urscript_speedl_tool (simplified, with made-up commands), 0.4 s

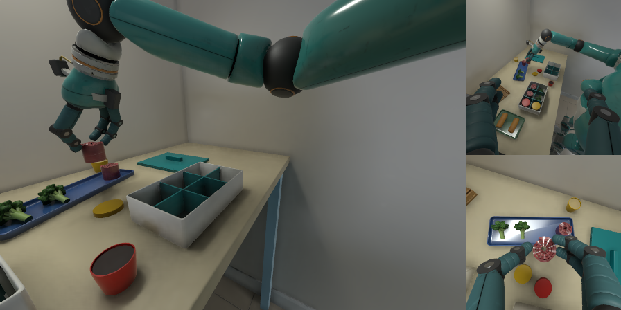R -304 71 333, -48 86 20, 18 -13 98, 33, tips 0 -26 145, 12 22 146, -12 26 147. L -307 -190 -171, 23 44 87, 97 -9 -21, 126, tips 0 75 145, 12 -74 147, -12 -74 147. Base. Head -46 17. Camera 199, 0 30 96, 100 0 0

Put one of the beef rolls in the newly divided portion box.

right: speedl(in_tool([-0.199, -0.067, -0.122, 0.30, 0.08, -0.56]), a=5)
right: rq_move(219)
right: set_thumb([0.000, 0.000, 0.000])
right: set_index([0.000, 0.000, 0.000])
right: set_middle([0.000, 0.000, 0.000])
left: speedl(in_tool([0.000, 0.000, 0.000, 0.00, 0.00, 0.00]), a=5)
left: rq_move(0)
left: set_thumb([0.000, 0.000, 0.000])
left: set_index([0.000, 0.000, 0.000])
left: set_middle([0.000, 0.000, 0.000])
set_base([0.000, 0.000, 0.000])
set_head([0.00, 0.00])
